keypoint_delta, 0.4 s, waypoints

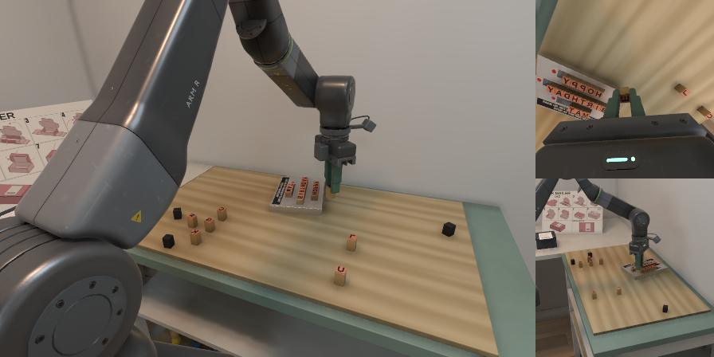R 148 328 679, 1 100 0, 34 0 -94, 17. Camera 423, -2 41 91, 100 4 0

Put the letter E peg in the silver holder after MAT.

R434502598494500476504500527
